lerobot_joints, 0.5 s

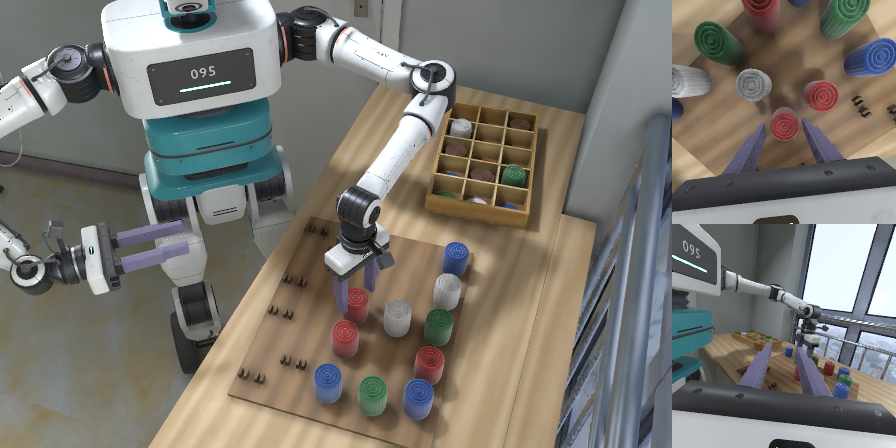R joints 66 69 -90 103 -1 58 -114, 398 -114 1040, -3 100 0, 100 3 0, 44. L joints 90 38 -104 91 -91 76 77, 496 201 858, 0 0 -100, 42 -91 0, 67. Torso joints 375. Base. Camera 1249 -84 1935, -65 21 -73, 31 95 0
{"right_j1.pos": 66.3, "right_j2.pos": 68.9, "right_j3.pos": -90.3, "right_j4.pos": 102.8, "right_j5.pos": -0.9, "right_j6.pos": 57.8, "right_j7.pos": -113.5, "right_grip.pos": 35, "left_j1.pos": 89.5, "left_j2.pos": 38.4, "left_j3.pos": -104.2, "left_j4.pos": 90.9, "left_j5.pos": -90.6, "left_j6.pos": 75.7, "left_j7.pos": 77.4, "left_grip.pos": 53, "t1.pos": 375.3, "forward.pos": 0.0, "left.pos": 0.0, "turn_left.pos": 0.0}

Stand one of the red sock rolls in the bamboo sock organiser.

{"right_j1.pos": 66.3, "right_j2.pos": 68.9, "right_j3.pos": -90.3, "right_j4.pos": 102.8, "right_j5.pos": -0.9, "right_j6.pos": 57.8, "right_j7.pos": -113.5, "right_grip.pos": 35, "left_j1.pos": 89.0, "left_j2.pos": 38.3, "left_j3.pos": -104.4, "left_j4.pos": 90.6, "left_j5.pos": -91.0, "left_j6.pos": 75.1, "left_j7.pos": 77.4, "left_grip.pos": 39, "t1.pos": 375.3, "forward.pos": 0.0, "left.pos": 0.0, "turn_left.pos": 0.0}
